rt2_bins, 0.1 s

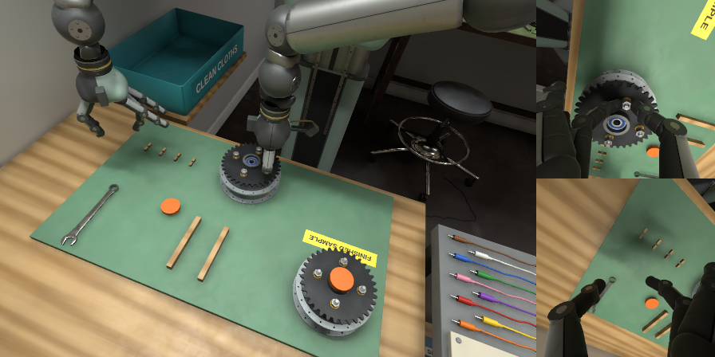R 466 -390 144, -1 0 -100, -64 77 0, 58, tips 0 -39 145, 23 103 129, 0 37 146, -23 101 131. L 387 -52 100, 0 1 -100, 97 25 0, 8, tips 0 15 144, 23 -87 141, 0 -11 145, -23 -89 140. Base. Camera 869 65 626, -64 -15 -76, -34 94 10

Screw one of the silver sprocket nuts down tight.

0 128 128 128 128 128 128 137 128 128 128 128 128 128 128 128 128 128 128 128 129 128 128 126 129 83 255 128 128 128 128 131 129 128 128 128 128 128 128 128 128 128
